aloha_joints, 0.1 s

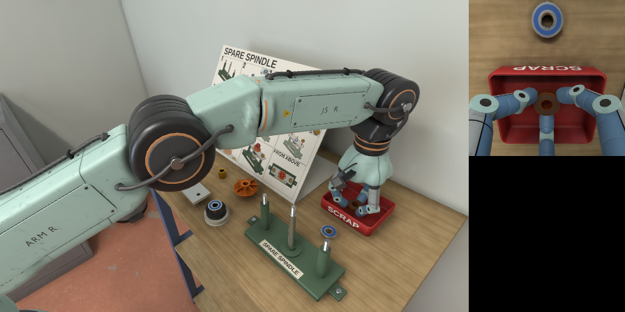R joints 20 53 36 4 81 -79, 620 -224 27, -1 0 -100, 51 86 0, 25, tips 0 -21 145, 18 10 145, -17 10 145. Torso joints 173. Base. Camera 183 -404 486, 47 65 -59, 77 -63 -9
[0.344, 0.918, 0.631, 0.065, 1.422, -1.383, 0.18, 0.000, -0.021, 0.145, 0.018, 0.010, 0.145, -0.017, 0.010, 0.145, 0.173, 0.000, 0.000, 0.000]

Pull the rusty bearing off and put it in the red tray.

[0.343, 0.917, 0.662, 0.065, 1.389, -1.382, 0.07, 0.000, -0.001, 0.135, -0.005, -0.005, 0.130, 0.004, -0.005, 0.132, 0.173, 0.000, 0.000, 0.000]
